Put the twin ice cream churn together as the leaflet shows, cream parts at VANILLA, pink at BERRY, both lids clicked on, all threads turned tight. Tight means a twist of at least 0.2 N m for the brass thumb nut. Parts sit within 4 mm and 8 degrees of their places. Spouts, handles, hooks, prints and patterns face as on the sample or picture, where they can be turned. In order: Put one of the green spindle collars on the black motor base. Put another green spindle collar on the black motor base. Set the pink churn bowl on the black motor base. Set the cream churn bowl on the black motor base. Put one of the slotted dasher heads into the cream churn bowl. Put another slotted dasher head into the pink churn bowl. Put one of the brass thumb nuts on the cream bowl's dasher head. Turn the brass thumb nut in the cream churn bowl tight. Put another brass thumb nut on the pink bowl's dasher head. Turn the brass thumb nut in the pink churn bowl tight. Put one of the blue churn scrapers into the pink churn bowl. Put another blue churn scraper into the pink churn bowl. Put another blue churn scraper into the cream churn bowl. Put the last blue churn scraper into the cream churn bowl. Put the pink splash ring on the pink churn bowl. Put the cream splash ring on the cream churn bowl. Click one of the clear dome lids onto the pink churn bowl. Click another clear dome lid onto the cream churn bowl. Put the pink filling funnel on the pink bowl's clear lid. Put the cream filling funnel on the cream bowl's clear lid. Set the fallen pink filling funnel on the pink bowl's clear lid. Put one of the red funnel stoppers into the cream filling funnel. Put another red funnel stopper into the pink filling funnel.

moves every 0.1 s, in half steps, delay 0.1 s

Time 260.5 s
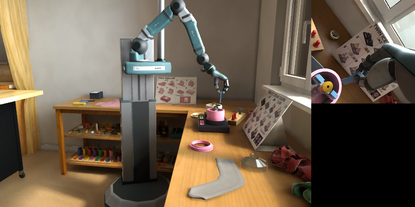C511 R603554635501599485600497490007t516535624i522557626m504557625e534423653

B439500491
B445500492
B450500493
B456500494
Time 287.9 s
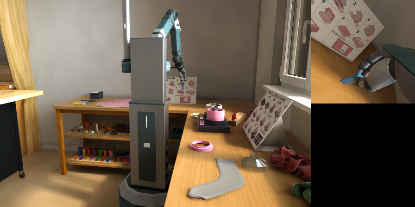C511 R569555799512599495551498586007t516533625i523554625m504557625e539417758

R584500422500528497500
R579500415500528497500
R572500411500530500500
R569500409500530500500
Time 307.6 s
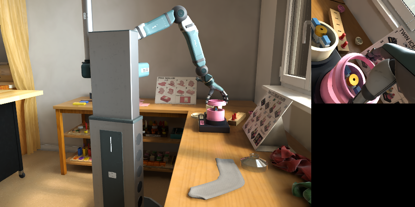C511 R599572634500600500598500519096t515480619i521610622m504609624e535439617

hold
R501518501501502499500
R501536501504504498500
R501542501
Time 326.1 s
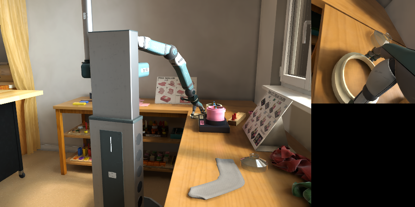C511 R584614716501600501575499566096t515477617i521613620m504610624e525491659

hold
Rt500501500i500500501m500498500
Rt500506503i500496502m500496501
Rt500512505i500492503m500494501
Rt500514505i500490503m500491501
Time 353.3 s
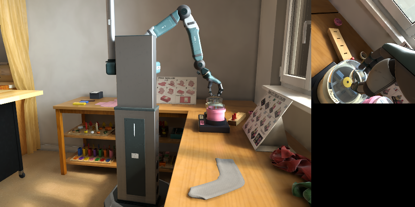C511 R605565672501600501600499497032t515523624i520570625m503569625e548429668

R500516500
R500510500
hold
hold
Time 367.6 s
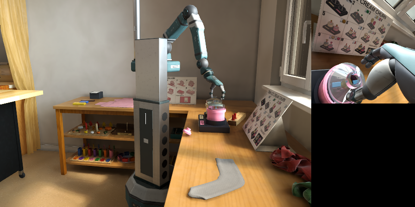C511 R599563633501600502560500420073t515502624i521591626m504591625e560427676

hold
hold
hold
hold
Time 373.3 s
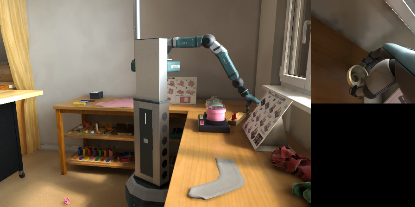C511 R668590659501600500590499456046t515514624i521576625m504575625e594463691

R430418515501504501500
R423422517501504501500
R419426518501504501500
R415430517501504501500
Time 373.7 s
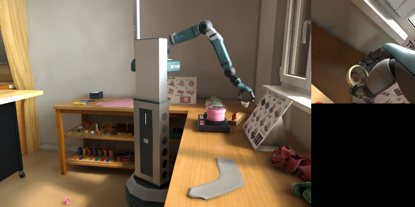C511 R653573662501600500589499454046t515514625i521576625m504575625e586441693

R410436519501506501500
R408442519501506501500
R405450519500506503500
R401458521500506503500
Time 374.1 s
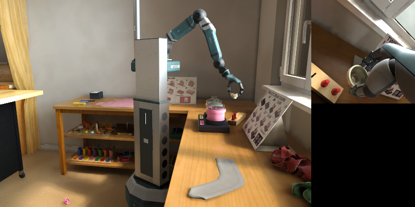C511 R634559666501600500587499450046t515514625i521576625m504575625e574425695

R398470521501508501500
R399482519501510501500
R416496516501508501500
R438506512501506501500
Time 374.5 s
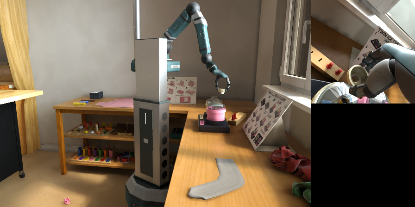C511 R612554671501600500583499445046t515514625i521576625m504575625e565416697

R466508505t502514498
R489504501
hold
R500500500500500500500
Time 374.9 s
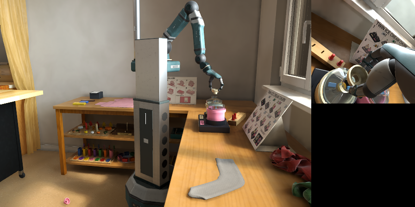C511 R606555672500600500582500443046t516515625i521576625m504575625e565416696

hold
R499502499
R497508497501506499500
R493514496506510497500
R493522496506510497500
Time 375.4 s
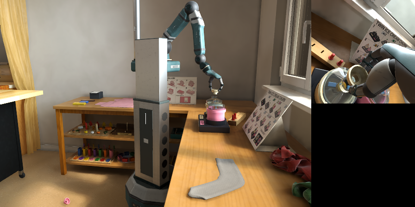C511 R606556672501600501581500441046t516515625i521576626m504575625e566417695

R497526497503506497500
R499526499
R499522499
R500514500
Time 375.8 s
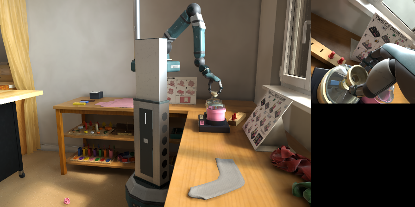C511 R605561671503600503578500438046t516514625i521576626m504575625e569422692

hold
R500502500
hold
Rt500511499i499493499m500497500
Rt500504500i500498500m500499500
Rt500499500i500501500m500501500
Rt500497500i500503500m500503500
Rt500495500i500505500m500505500
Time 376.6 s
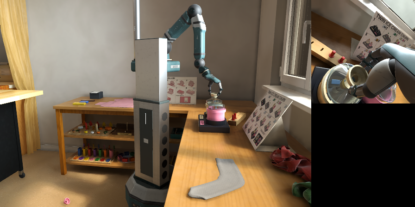C511 R605562671503600503578500438049t516513625i521577626m504575625e570423691

Rt500486500i500516500m500517500
Rt500490500i500513500m500514500
hold
Rt499500500i500501500
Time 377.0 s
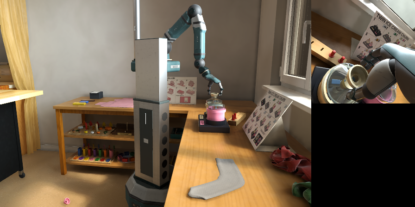C511 R605562671503600503578500438074t516502625i521591626m504590625e570423691

hold
R500496500
R500476500
R500454500
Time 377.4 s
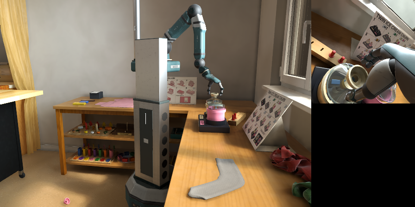C511 R605561671503600503578500438074t515502625i521591626m504591625e568421692

R499438499
R496432496501502501500
R485434481505506507500
R473438465508510512500
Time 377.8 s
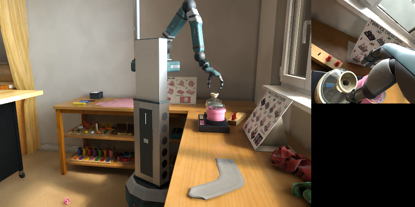C511 R604547670501600504577502436074t515502625i521591626m504591625e557410699

R459448447512516516500
R448456435517520520500
R444460428520520523500
R441460425520520523500
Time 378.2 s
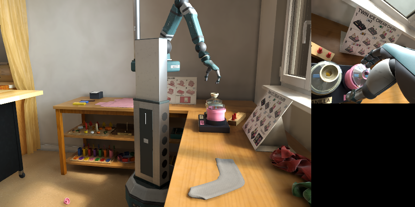C511 R594537658488598516566520428074t515502625i521591626m504591625e546404701

R439460424519520520500
R441462425521520519500
R450470439518516516500
R462480455513510509500
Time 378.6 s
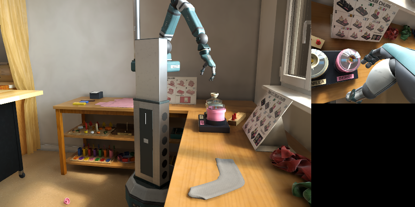C511 R582529644479592532552539424074t515502625i521591626m504591625e541404696

R477488474506506505500
hold
hold
hold
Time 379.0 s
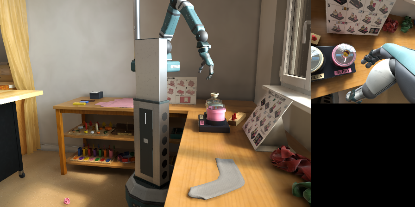C511 R580527641477591535549542424074t515502625i521591626m504591625e540405695

R497498500499490501500
R494494500497482503500
R493490502496474504500
R490488502495468506500
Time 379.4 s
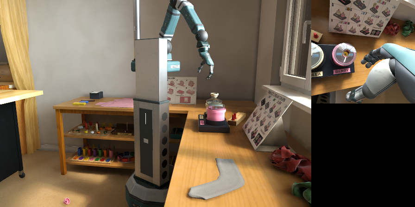C511 R578526641472591530557541429074t515502625i521591626m504591625e539404696

R490486502495464506500
R490486502495464506500
R490488502495464506500
R490488502495466506500
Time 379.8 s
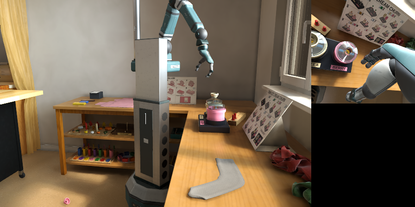C511 R576523641461590518572542445074t515502625i521591626m504591625e538403699

R490486502495466506500
R489486503495464506500
R489486503495464506500
R489486503495466506500
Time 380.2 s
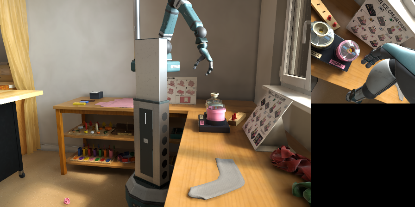C511 R573520641454589502582543463074t515502625i521591626m504591625e536401702

R487488502495466506500
R487488502493464507500
R487486502493464507500
R487486502493466507500
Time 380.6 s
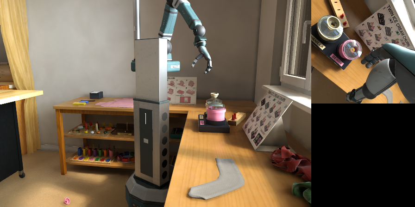C511 R571517641452586485587546484074t515502625i521591626m504591625e534400705

R487488502493466507500
R487488502493466507500
R487486502493466507500
R486486504493466507500
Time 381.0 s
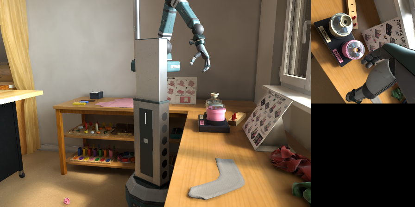C511 R568514640453583469586550504074t515502625i521591626m504591625e531398709

R485488502493466507500
R485488502493466507500
R485488502493466507500
R485486502493466507500
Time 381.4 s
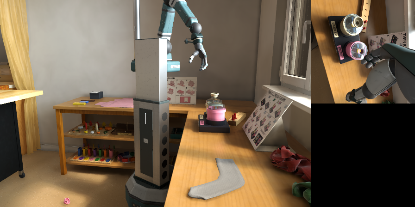C511 R565511640459578453580556523074t515502625i521591626m504591625e528397713

R485486502493466510500
R484486499492464509500
R483488501492466509500
R483488501493466510500
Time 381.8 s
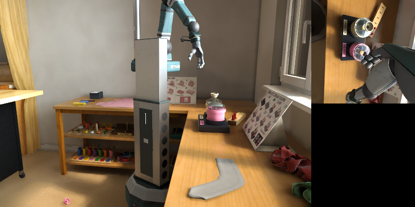C511 R562508640468573439568562539074t515502625i521591626m504591625e525396717

R483486501493466510500
R483486501492468509500
R486490501493474507500
R489492501496482504500
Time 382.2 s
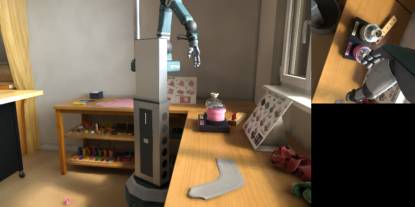C511 R560505640479567429553568550074t515502625i521591626m504591625e522396722

R493496499499490504500
hold
hold
R500500500
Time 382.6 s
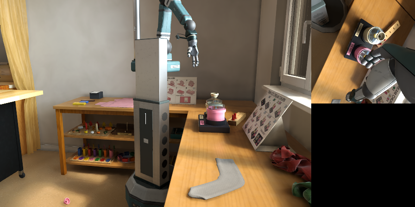C511 R559505640482567428550570552074t515502625i521591626m504591625e522395722

hold
B500500495
B500500487
B500500476
B500500467
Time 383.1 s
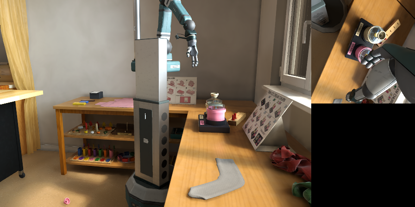C511 R556505638479567429552570550074t515502625i521591626m504591625e522395722

B500500458
R499500499 B500500450
R499500499500502500500 B500500442
B500500436
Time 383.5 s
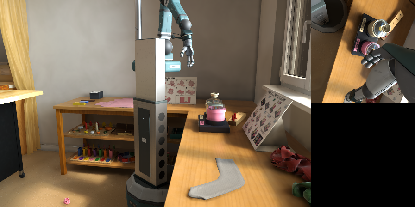C511 R544505632469567433559569542074t515502625i521591626m504591625e523396720

B500500430
B500500426
B500500422
B500500420
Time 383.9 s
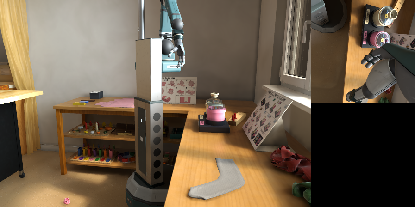C511 R525505627455567441567569528074t515502625i521591626m504591625e523396717

B500500418
B500500418
B500500418
B500500421
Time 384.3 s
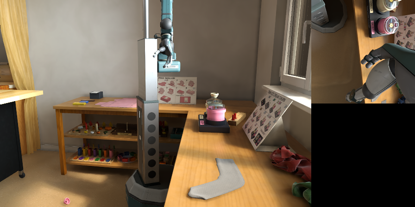C511 R503505625442567454571569511074t515502625i521591626m504591625e523396713

B500500424
B500500429
B500500434
B500500440
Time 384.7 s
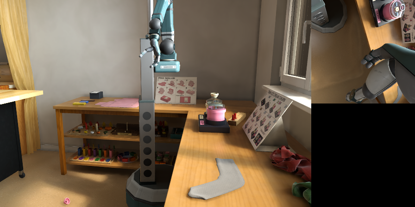C511 R483505629433567468572569495074t515502625i521591626m504591625e522396710

B500500448
B500500456
B500500465
B500500474
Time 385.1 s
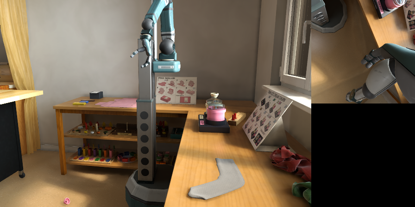C511 R472505633429567477570569485074t515502625i521591626m504591625e521396709

B500500483
R503500500
hold
R500500500
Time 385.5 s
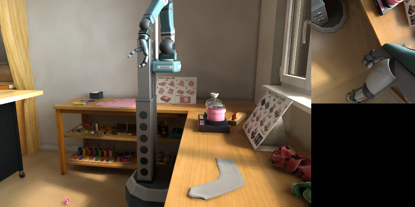C511 R469505634429567479570569483074t515502625i521591626m504591625e521395708

hold
hold
R525502490501502496500
R551504482501506493500
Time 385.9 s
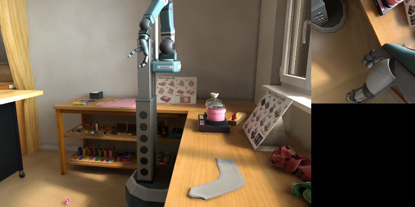C511 R471505634429568480571569483074t515502625i521591626m504591625e521396708

R577506475501508490500
R595506470501508487500
R606506469504508487500
R609508472506508487500
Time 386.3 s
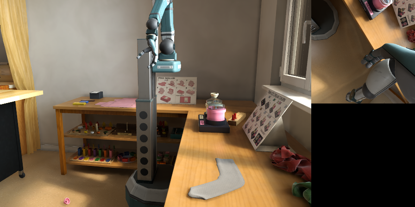C511 R489506628434574485575563480074t515502625i521591626m504591625e522396707

R612508474505508488500
R612508477505508488500
R614508481507506490500
R615508483507506493500
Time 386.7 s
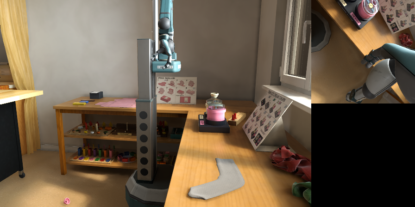C511 R512508624440579492579558478074t515502625i521591626m504591625e523396702

R617508487507506493500
R616508491507506493500
R614508496507506495500
R615508498507506495500
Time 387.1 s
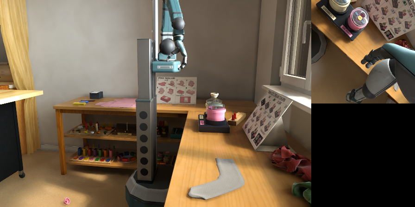C511 R535510623443582499580555477074t515502625i521591626m504591625e527397696

R615508501508508497500
R615508504508508497500
R615508507507508498500
R612508510507508498500
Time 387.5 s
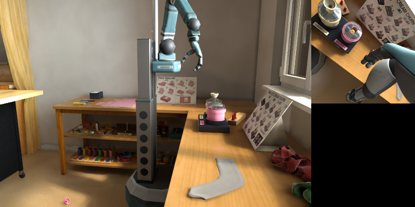C511 R559512624445583507580555476074t515502625i521591626m504591625e535400689

R611508514506510500500
R610508518506510500500
R609508520507510501500
R609508523506512503500
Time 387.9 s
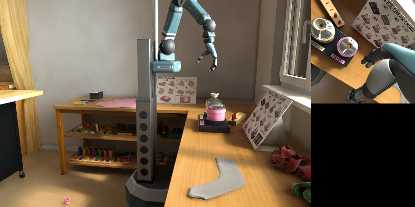C511 R581513628445582515578557473074t515502625i521591626m504591625e545404684

R607508524506512503500
R605508527506512503500
R605510530503512503500
R602510533503514503500
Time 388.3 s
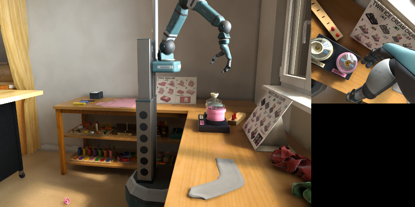C511 R604515634445580523574560469074t515502625i521591626m504591625e557409681

R601508537504514504500
R600508539503514506500
R597508542502514504500
R596508543502516504500
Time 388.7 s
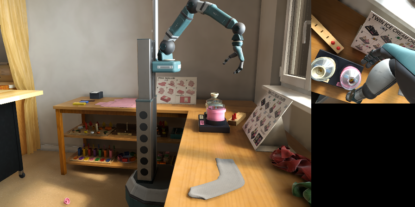C511 R626516643444577531568564463074t515502625i521591626m504591625e570417680

R594508548500516506500
R593508549500516506500
R590508552500516506500
R589508556500518506500
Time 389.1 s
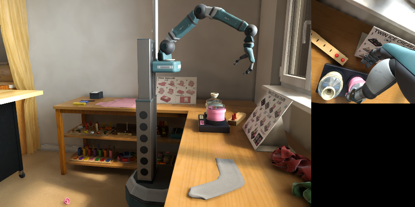C511 R646518654445574538560567456074t515502625i521591626m504591625e582427683

R587508559499518507500
R581508557499516507500
R565506548499514504500
R546504536499510504500
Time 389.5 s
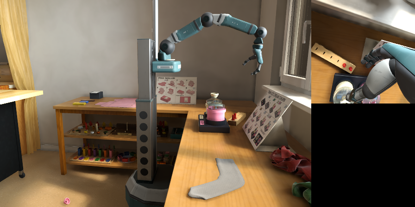C511 R663520667446572544551570449074t515502625i521591626m504591625e593439687

R524502519499506501500
hold
hold
R497498497500500500500
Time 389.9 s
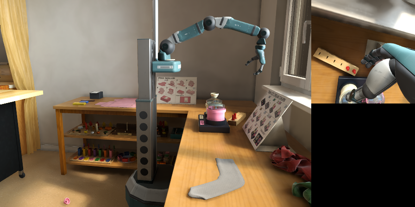C511 R666520669447572545549570447074t515502625i521591626m504591625e595442688

R497498503
R493498526500492500500
R487498553500484500500
R479496580500478500500
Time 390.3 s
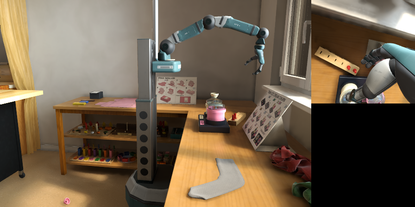C511 R664519674444571543552570451074t515502625i521591626m504591625e594439691

R471496598500474500500
R466496604503470500500
R461496603503470500500
R458496600503470500500
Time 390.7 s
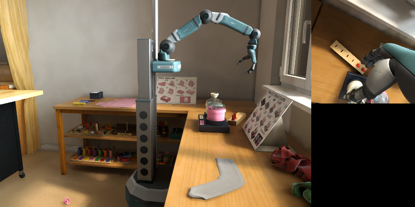C511 R657519696437571531561570463074t515502625i521591626m504591625e589428702

R456494600503468500500
R451494599501468501500
R448496596501468501500
R447496595503466500500
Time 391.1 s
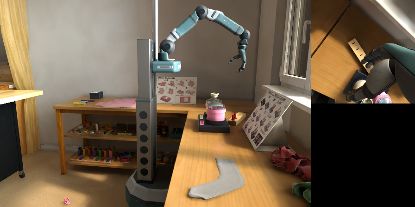C511 R646518717431571516568571480074t515502625i521591626m504591625e583419712

R444496592503466500500
R440494591501466501500
R438494590501464501500
R436496585501464501500
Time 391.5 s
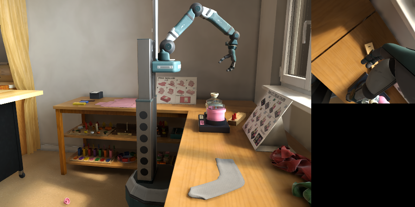C511 R633517736429571498571571499074t515502625i521591626m504591625e575413722

R436496583503464500500
R435496578501464501500
R434496576501464501500
R434496573501464501500
